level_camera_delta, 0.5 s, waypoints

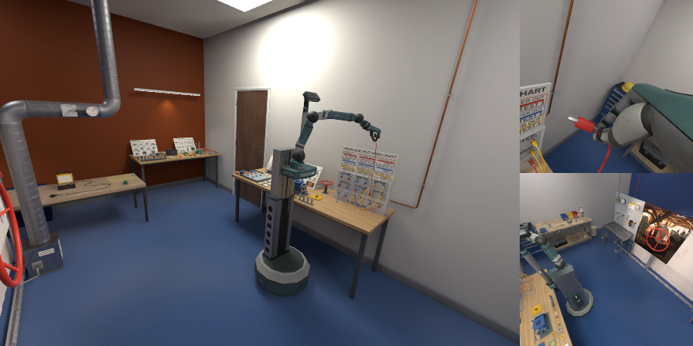R 959 193 1778, 33 92 21, 86 -20 -47, 0, tips 16 36 126, 18 52 126, 6 45 63. Base. Camera 1711, 2 28 96, 100 -5 0

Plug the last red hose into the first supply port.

R499500500500500500500t501513496i501488496m500499501 B502500500
